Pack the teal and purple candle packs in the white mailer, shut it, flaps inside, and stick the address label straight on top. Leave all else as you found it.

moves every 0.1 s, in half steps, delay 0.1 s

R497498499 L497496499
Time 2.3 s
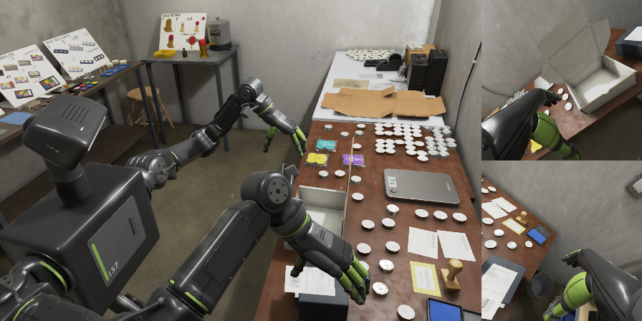C533 R532636350500600500594500467096t515488623i521606624m504606625r487607622l472604602e457614307 L524645484500600499405501532096t515512623i521394624m504394625r487393622l472396602e456652516

R497492499 L497492499
R497478499e501480502 L497478499e500482500
R497462499e501464502 L497462499e500466500
R497452499e501456502 L499452498e500456500
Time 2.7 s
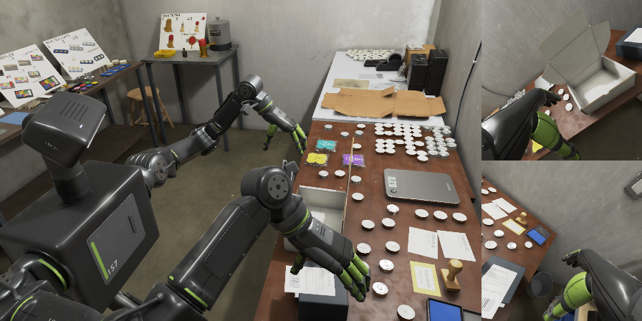C533 R532632351500600500594500467096t515488623i521606624m504606625r487607622l472604602e457609307 L524641484500600499405501531096t515512623i521394624m504394625r487393622l472396602e456647516

R498454496e501456502 L498452496e500458500
R499460498e500460500 L497458499e501464497
R497476499e500474500 L497476499e499480498
hold
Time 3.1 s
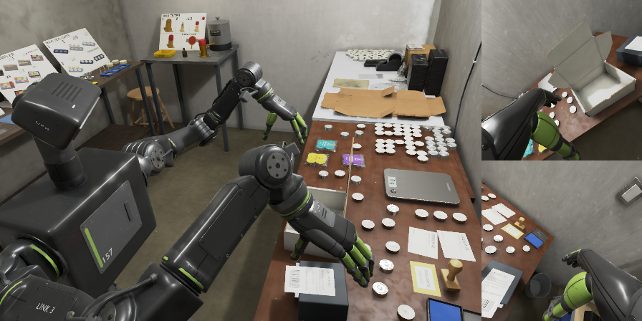C533 R532624350500600500594500467096t515488623i521606624m504606625r487607622l472604602e457601307 L524633484500600499405501531096t515512623i521394624m504394625r487393622l472396602e456639516

hold
hold
hold
hold
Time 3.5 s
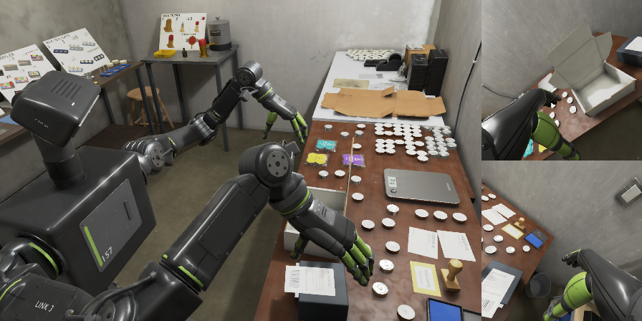C533 R532624350500600500594500467096t515488623i521606624m504606625r487607622l472604602e457601307 L524633484500600499405500531096t515512623i521394624m504394625r487393622l472396602e456639516

hold
R496498502504500498500 L497496499
R497500508511500499500
R497502517518500500500e497500495
R497504526524500500500e497500493
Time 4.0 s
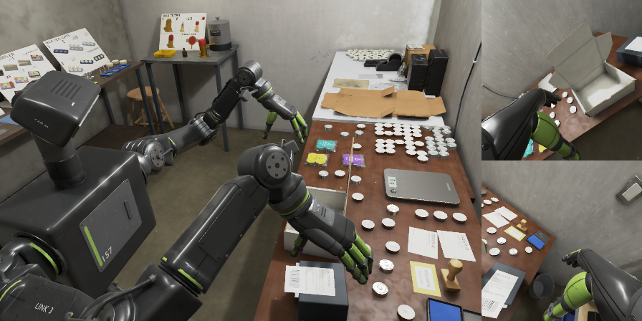C533 R532624353500600508594502467096t515488623i521606624m504606625r487607622l472604602e457602306 L524633484500600499405500531096t515512623i521394624m504394625r487393622l472396602e456639516

R494504534531500501500e495502489
R491504542540502501500e496508487
R488498548548504504500e494512483
R484492554556504506500e493514481
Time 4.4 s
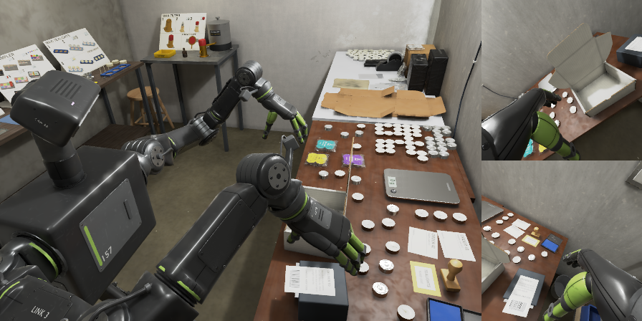C533 R531625363500593536594512468096t515488623i521606624m504606625r487607622l472604602e456603302 L524633484500600499405500531096t515512623i521394624m504394625r487393622l472396602e456639516

R479484559564508509500e489512477
R477472558571512515500e484512472
R474460557578514520500e484512472
R474448552585516526500e484516470
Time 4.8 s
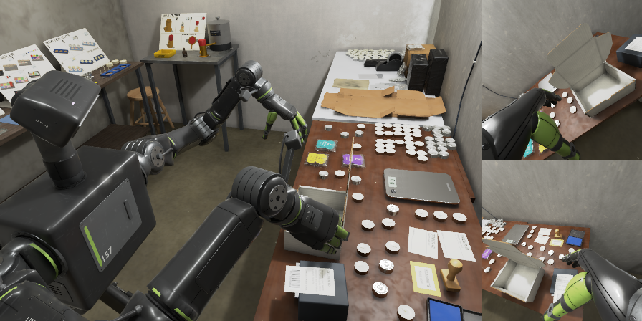C533 R526618378498562579589537474096t515488623i521606624m504606625r487607622l472604602e453606297 L524633484500600499405500531096t515512623i521394624m504394625r487393622l472396602e456639516

R473436542590518535500e484518472
R477422526595520541500e481518469
R482412509598522548500e477522467
R491410486603524557500e475522466
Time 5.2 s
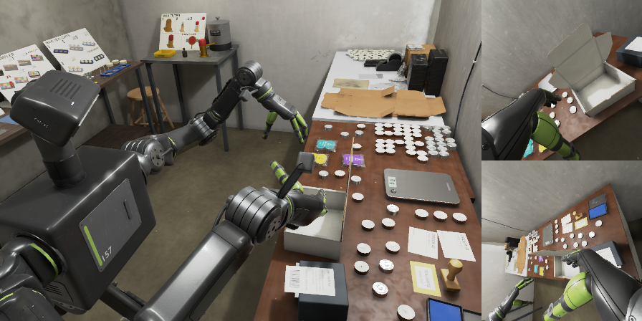C533 R522600386504495600571571501096t515488623i521606624m504606625r487607622l472604602e448610290 L524633484500600499405501531096t515512623i521394624m504394625r487393622l472396602e456639516

R502412463606524564500e473520466
R514418440609524570500e470522465
R525434417609522574500e472522469
R531452399610522578500
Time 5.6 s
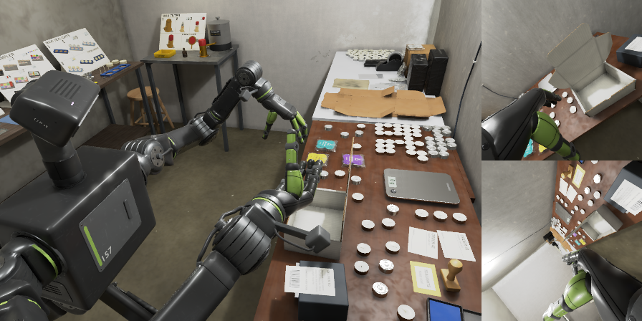C533 R527580373540434563536575555096t515488623i521606624m504606625r487607622l472604602e442613283 L524633484500600499405500531096t515512623i521394624m504394625r487393622l472396602e456639516

R535472383613522579500
R532486376614522576500
R524500373612520573500
R512518377611520569500
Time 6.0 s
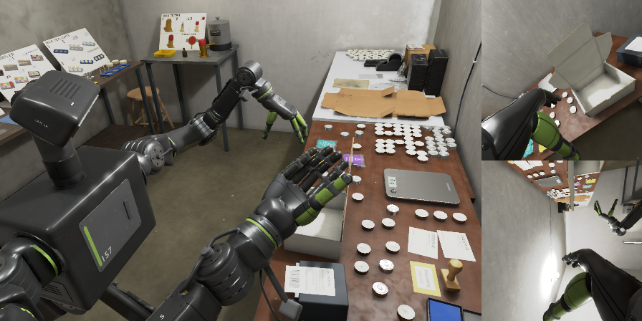C533 R534577351576436509519536591096t515488623i521606624m504606625r487607622l472604602e436616278 L524633484500600499405500531096t515512623i521394624m504394625r487393622l472396602e456639516

R499496494504502503500
R497496495504500503500
hold
hold
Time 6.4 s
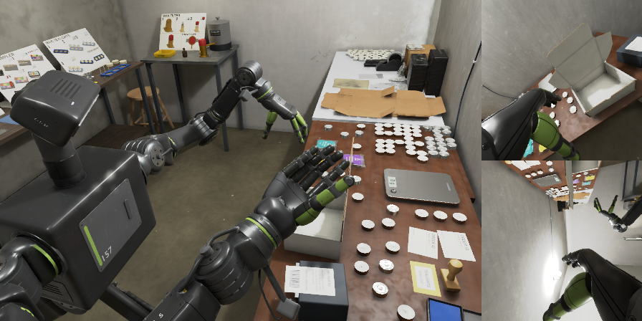C533 R534576350577437508519535592096t515488623i521606624m504606625r487607622l472604602e436616278 L524633484500600499405500531096t515512623i521394624m504394625r487393622l472396602e456639516

hold
B500502500
B498507499
B496515498
B495523498
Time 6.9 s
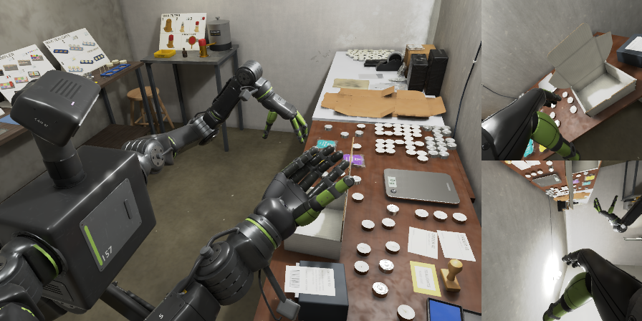C533 R534577350577437507520534592096t515488623i521606624m504606625r487607622l472604602e435616281 L524633485500600500405500532096t515512623i521394624m504394625r487393622l472396602e457639519

R498496510 B493532497
B491539496
B490545495
B489550494
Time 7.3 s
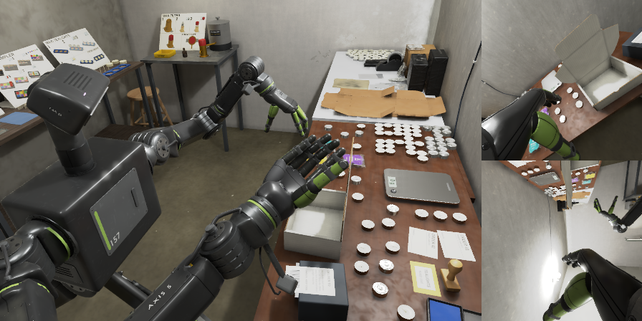C533 R535577365577436507520535591096t515488623i521606624m504606625r487607622l472604602e436616297 L527633499500600500405500533096t515512623i521394624m504394625r487393622l472396602e460640535

B488554493
B487558493
B486560494
B486561493
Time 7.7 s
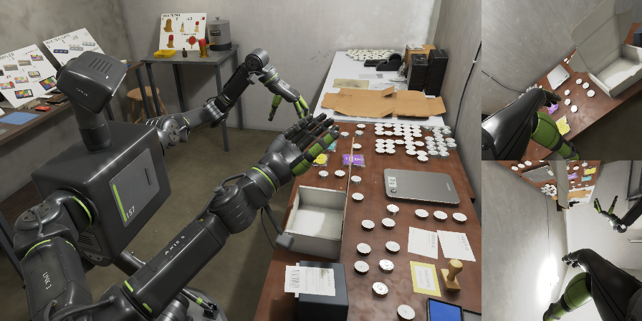C533 R537577387577436505522535591096t515488623i521606624m504606625r487607622l472604602e437616322 L531633521500600500406500535096t515512623i521394624m504394625r487393622l472396602e465639559

B486561493
B487559493
B487556494
B488552494
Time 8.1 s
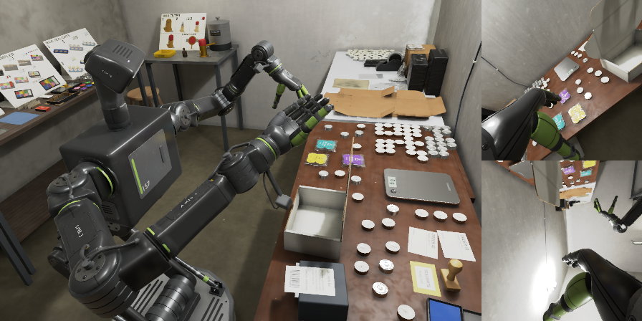C533 R540576412577436504524535590096t515488623i521606624m504606625r487607622l472604602e438616348 L537633546500600499407501537096t515512623i521394624m504394625r487393622l472396602e472639584

B490547495
B491541495
B492535496
B493528497
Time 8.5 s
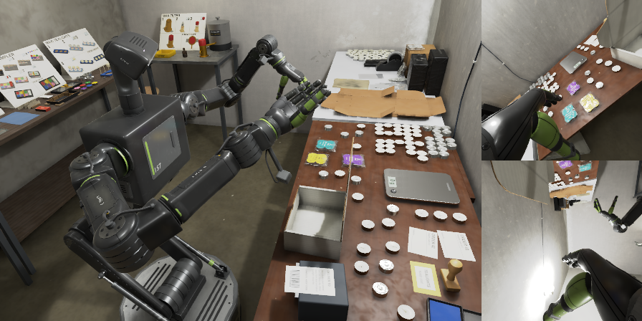C533 R542577430577436503526535590096t515488623i521606624m504606625r487607622l472604602e439616366 L542633564500600499408501538096t515512623i521394624m504394625r487393622l472396602e476639602

B495519498
B498510499
hold
hold
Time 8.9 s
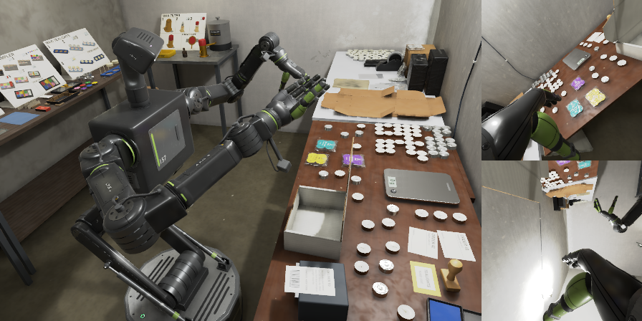C533 R543576437577436502526535590096t515488623i521606624m504606625r487607622l472604602e439616371 L543633571500600499408501538096t515512623i521394624m504394625r487393622l472396602e478639608

hold
hold
hold
hold
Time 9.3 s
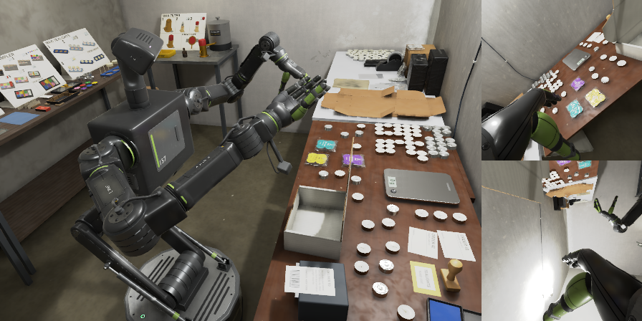C533 R543577436577436502526535590096t515488623i521606624m504606625r487607622l472604602e440616371 L543633570500600499408500539096t515512623i521394624m504394625r487393622l472396602e478639607

hold
hold
hold
R497496495505502502500
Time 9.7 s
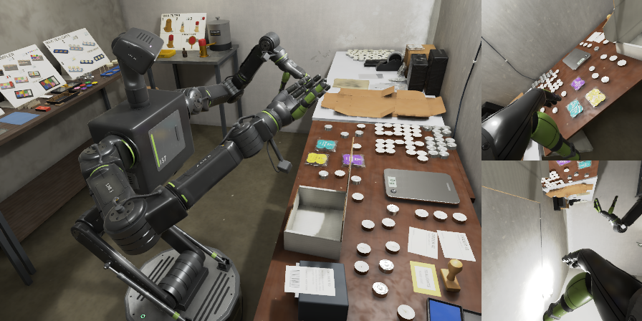C533 R543577436577436502526535590096t515488623i521606624m504606625r487607622l472604602e440616371 L543633570500600499408500539096t515512623i521394624m504394625r487393622l472396602e478639607

R499492483517504507500
R499490465531506514500
R500492449543508521500
R500496436555510527500
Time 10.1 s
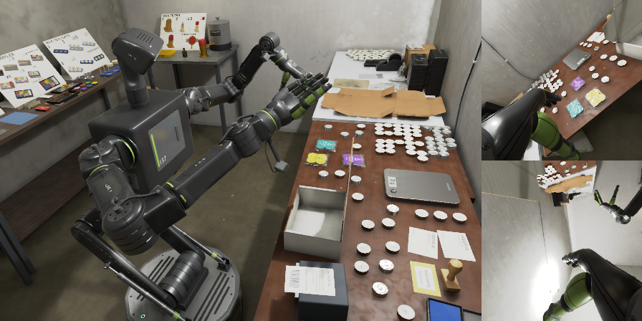C533 R544576430582443489527521594096t515488623i521606624m504606625r487607622l472604602e438615370 L543633570500600499408500539096t515512623i521394624m504394625r487393622l472396602e478639607

R497502428566512531500
R493516421575516537500
R487532417584518542500
R479548419588520544500
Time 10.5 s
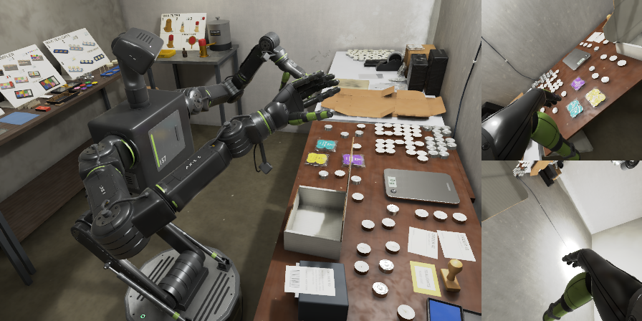C533 R543580413589480459537478590096t515488623i521606624m504606625r487607622l472604602e433615367 L543633570500600499408500539096t515512623i521394624m504394625r487393622l472396602e478639607

R470564423590524545500e472500487
R458578431592530549500e469498486
R446590442591534552500e470496488
R433598452585536552500e471498490
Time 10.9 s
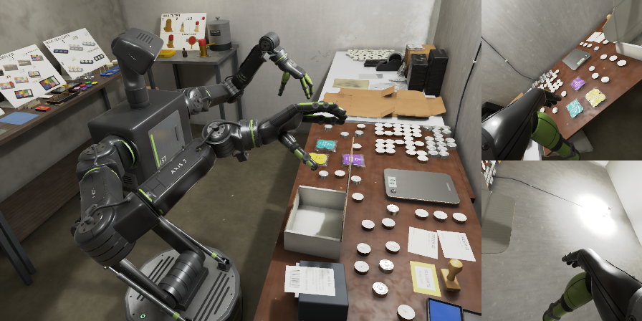C533 R535598397575543450566444550096t515488623i521606624m504606625r487607622l472604602e426616364 L543633570500600499408500539096t515512623i521394624m504394625r487393622l472396602e478639607

R421596465578540551500e471500490
R414590477571540550500
R410578488561540548500
R409564495549538547500
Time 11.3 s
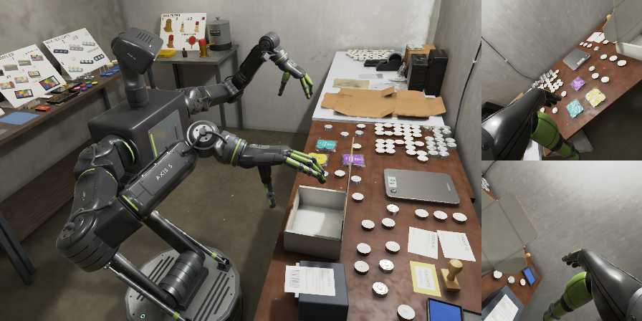C533 R516621391538589473591460496096t515488623i521606624m504606625r487607622l472604602e419616362 L543633570500600499408500538096t515512623i521394624m504394625r487393622l472396602e478640607

R415550499540532541500
R428538501530526535500
R441528502520522528500
R456516501514516520500
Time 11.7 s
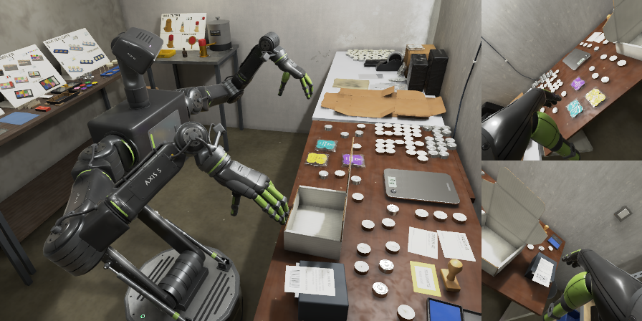C533 R498632393507600495594492466096t515488623i521606624m504606625r487607622l472604602e415617361 L543633570500600499408501539096t515512623i521394624m504394625r487393622l472396602e478639607

R476506500508508512500
R491500500
hold
hold
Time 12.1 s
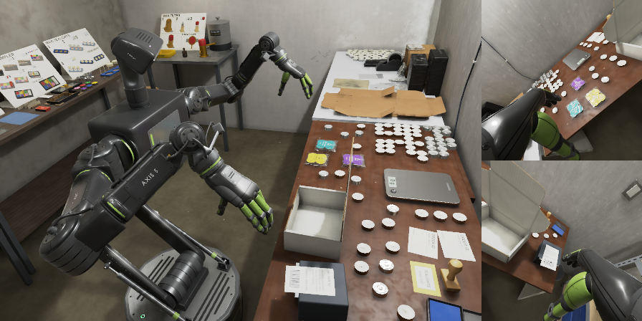C533 R493634393500600500592500461096t515488623i521606624m504606625r487607622l472604602e414616361 L543633570500600499408501539096t515512623i521394624m504394625r487393622l472396602e478639607

R499500498
hold
R498500496
hold
hold
R497498499
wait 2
L499498498
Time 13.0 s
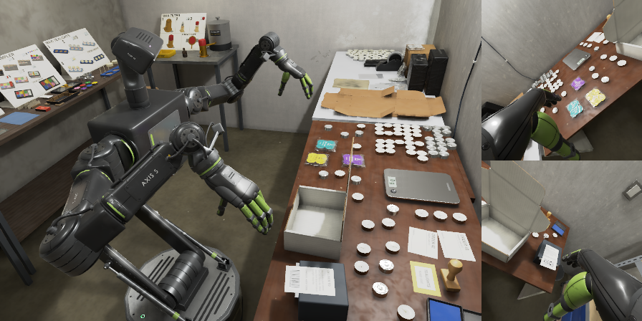C533 R493634393500600500592500461096t515488623i521606624m504606625r487607622l472604602e414616361 L543633570500600499408501539096t515512623i521394624m504394625r487393622l472396602e478639607

L503500496
L509500491498502501500
L514502487e511500495
L517504485497502499500e513500494
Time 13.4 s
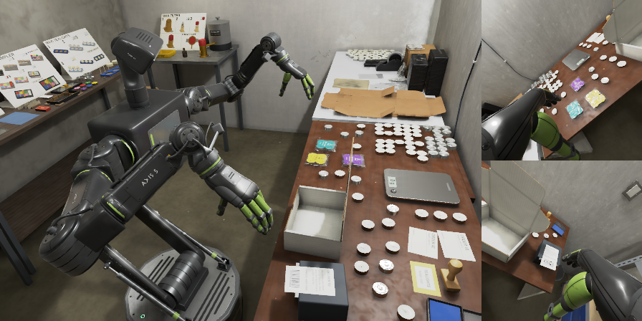C533 R493634393500600500592500461096t515488623i521606624m504606625r487607622l472604602e414616361 L545634569500600499408500539096t515512623i521394624m504394625r487393622l472396602e479639607

L523504483497502499500e513496494
L524506482498502501500e514492493
L528506480497502499500e516492492
L532508478497502499500e516492492
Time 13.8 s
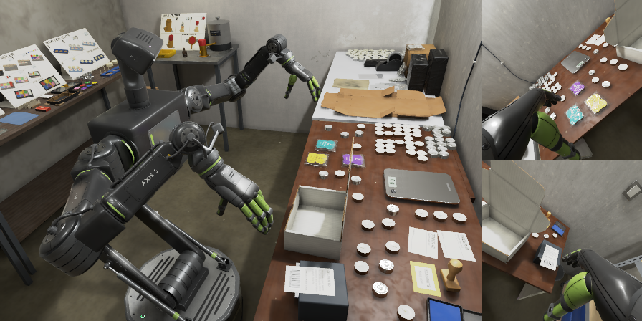C533 R493634393500600500592500461096t515488623i521606624m504606625r487607622l472604602e414617361 L551635565499600497409501541096t515512623i521394624m504394625r487393622l472396602e482637606

L533508477497500499500
L534510479
L535512481498500501500e514486493
L535512485498498501500e512478497
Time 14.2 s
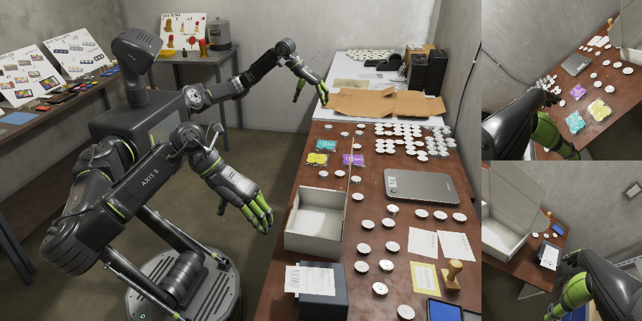C533 R493634393500600500592500461096t515488623i521606624m504606625r487607622l472604602e414617361 L559638560499600496409501541096t515512623i521394624m504394625r487393622l472396602e486634604

L535510490e510478497
L534512493501496497500e511486495
L532512498501496497500e509486496
L531512501501496497500e503478501
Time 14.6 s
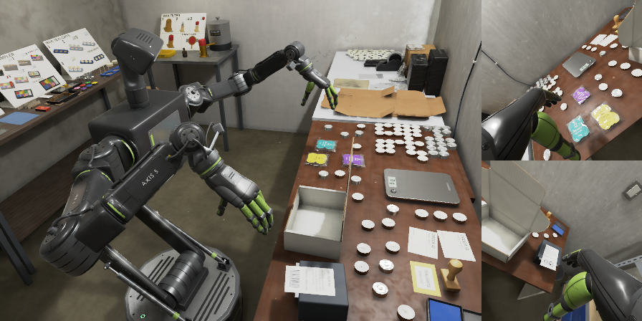C533 R493634393500600500592500461096t515488623i521606624m504606625r487607622l472604602e414617361 L567641559499600496408501539096t515512623i521394624m504394625r487393622l472396602e488631602

L527510505501494497500e503480501
L524510508503494496500e501482502
L523510511503494496500e502488499
L519508513503494496500e503486501
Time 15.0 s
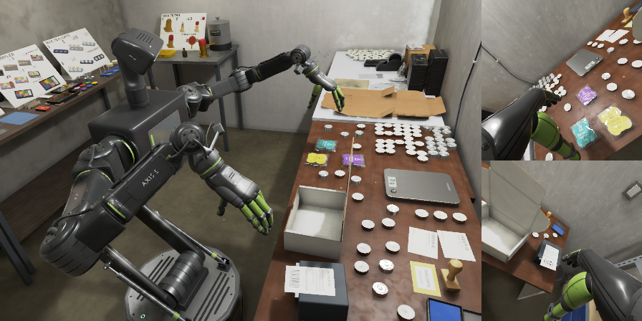C533 R493634393500600500592500461096t515488623i521606624m504606625r487607622l472604602e414616361 L573644560501600497406502535096t515512623i521394624m504394625r487393622l472396602e489627602

L516508510502494499500e502490499
L512504512501496497500e501490502
L508502507501498497500e500494500
L505500506502496499500e502498499
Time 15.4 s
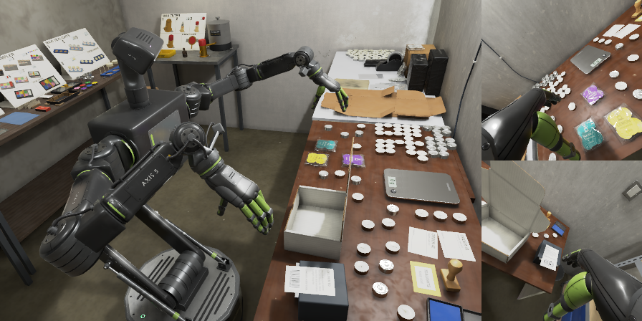C533 R493634393500600500592500461096t515488623i521606624m504606625r487607622l472604602e414617361 L577646563502600499405502532096t515512623i521394624m504394625r487393622l472396602e489625602

L504500503e500498500
Le500498500
hold
hold
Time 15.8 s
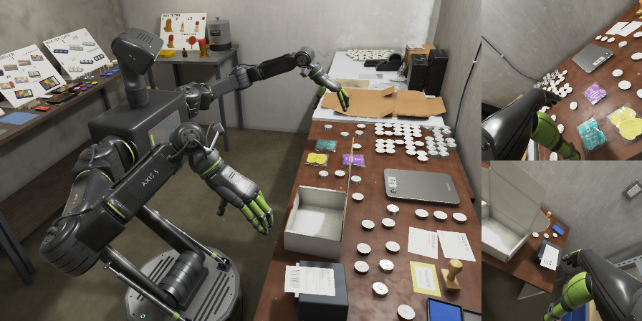C533 R493634393500600500592500461096t515488623i521606624m504606625r487607622l472604602e414616361 L578646563502600499405502531096t515512623i521394624m504394625r487393622l472396602e490624602

hold
hold
hold
L495494498
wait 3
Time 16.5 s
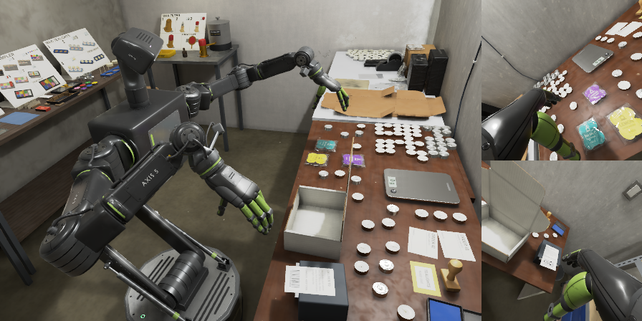C533 R493634393500600500592500461096t515488623i521606624m504606625r487607622l472604602e414616361 L577646563502600499405502531096t515512623i521394624m504394625r487393622l472396602e489624602

L497518499
L497542499
L496560500500502500500
L496570500
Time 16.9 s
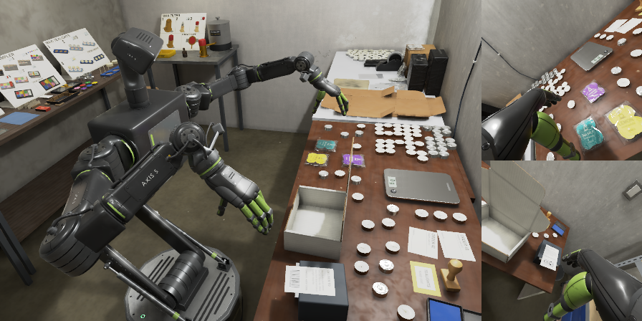C533 R493634393500600500592500461096t515488623i521606624m504606625r487607622l472604602e414616361 L577654563502600499405502532096t515512623i521394624m504394625r487393622l472396602e487625604

L495576498
L497574499499500498500
L497574499
L497574499
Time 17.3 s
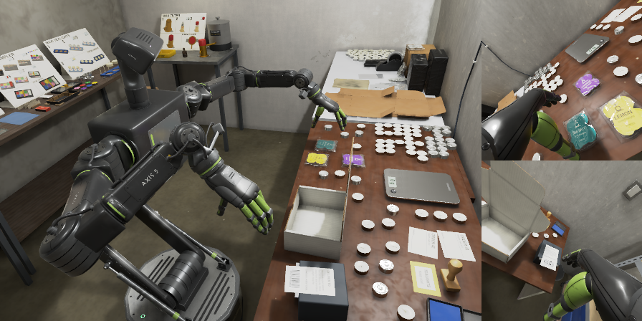C533 R493634393500600500592500461096t515488623i521606624m504606625r487607622l472604602e414616361 L577671563503600499405503532096t515512623i521394624m504394625r487393622l472396602e485627605

L497566499
L496558497500502500500
L497550499
L497544499
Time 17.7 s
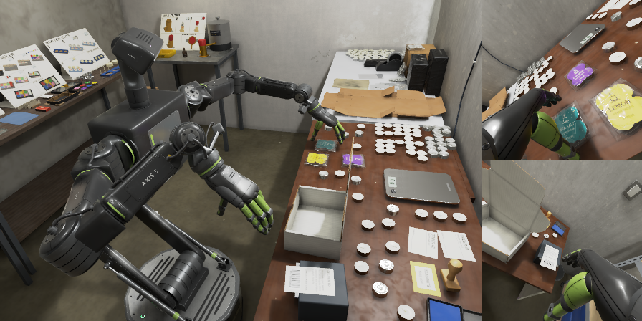C533 R493634393500600500592500461096t515488623i521606624m504606625r487607622l472604602e414616361 L577685563502600499406503533096t515512623i521394624m504394625r487393622l472396602e485630605

L497536499
L497526499
L496516500
hold
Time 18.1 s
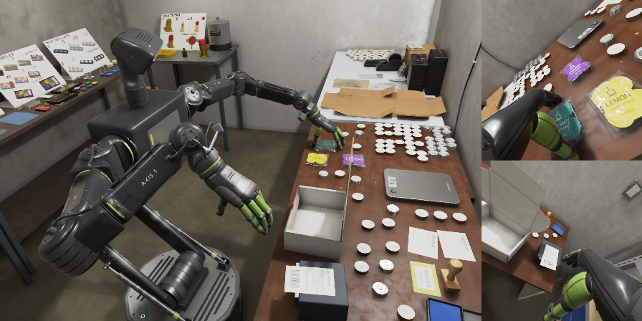C533 R493634393500600500592500461096t515488623i521606624m504606625r487607622l472604602e414616361 L577690563504600499406504533096t515513623i521394624m504394625r487393622l472396602e485631604

L498516501
hold
Lt500494502i500505501m500507501r500506500l500504502
Lt500488502i500512501m500513501r500512500l500509505
Li500513501r500512500
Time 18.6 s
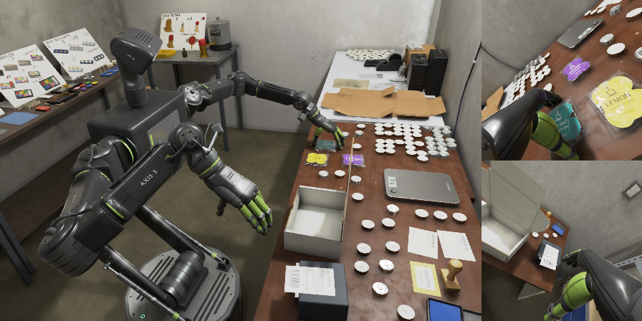C533 R493634393500600500592500461096t515488623i521606624m504606625r487607622l472604602e414617361 L577690563504600499406504533096t515513623i521400625m504395625r488399622l472400604e485631604

Li500505500m500513501r500505500l500506503
Li500503500m500506501r500504500
Li500502500m500506501l501502501
Lt500490502
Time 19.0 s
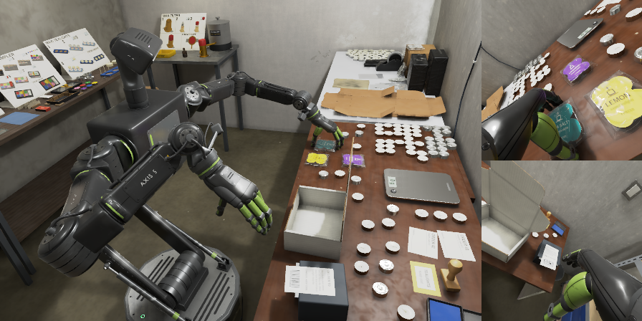C533 R492634393500600500592500461096t515488623i521606624m504606625r487607622l472604602e414617361 L577690563504600499406504533091t514510623i521407625m504400625r488407622l472406607e486631604

Li500500499
Li500499500
Lt501494501
Li500500501m500506501
Lt501494502i500502501m500501501
Lt501489502i500504500m500503500
Lt501484503i500506500m500504501
L496514502t501481503i500507500m500504501
L498496501m500505501r500502500l500502501
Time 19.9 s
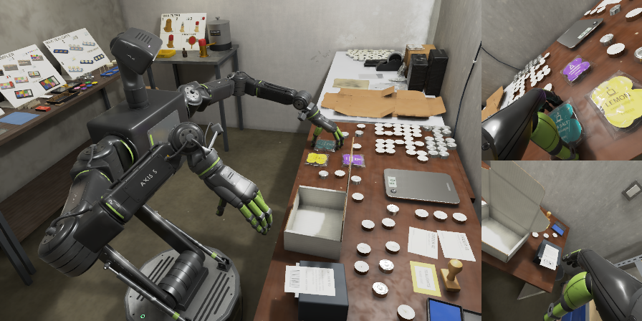C533 R493634393500600500592500461096t515488623i521606624m504606625r487607622l472604602e414616361 L577690563503600499406504533090t515509623i521408625m504400625r488407622l473406608e486631604

L498474501t501483503m500506501
L500446500t500487502i500509501
L499424498
L496414497i499511501
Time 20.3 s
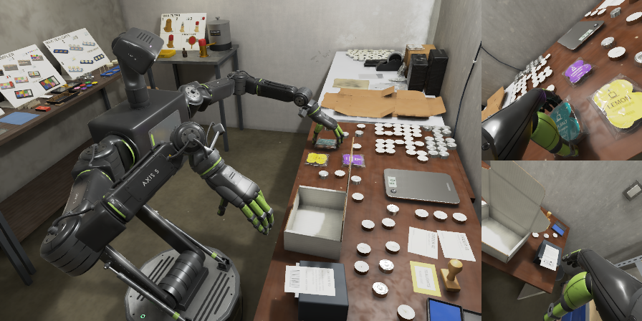C533 R493634393500600500592500461096t515488623i521606624m504606625r487607622l472604602e414616361 L577682563502600499406503533085t515505624i521406625m504404626r488408621l473408608e485629605

L497414499
L499430498
L499450498
L497470499
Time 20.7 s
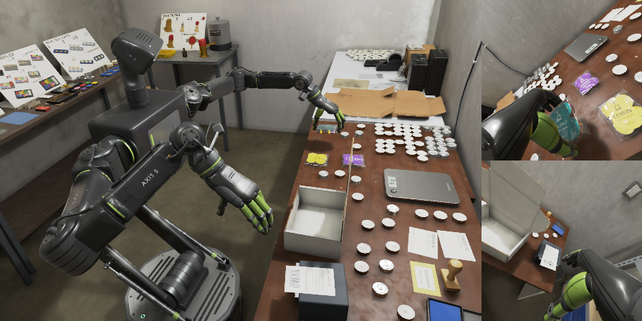C533 R493634393500600500592500461096t515488623i521606624m504606625r487607622l472604602e414616361 L577666563503600499406503533084t515505624i521406625m504404626r487408621l473408608e485627605

hold
hold
hold
L493498477
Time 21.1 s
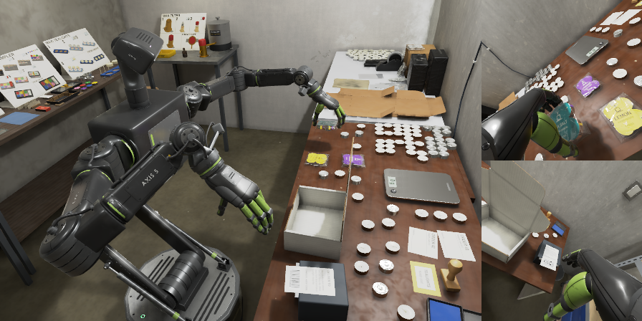C533 R493634393500600500592500461096t515488623i521606624m504606625r487607622l472604602e414616361 L577664563503600499406503533084t515505624i521406625m504404626r487408621l473408608e485627605

L487496451e511496495
L480494425e516502488
L476494412t499489501i500511501r500502500e523510483
L473498402
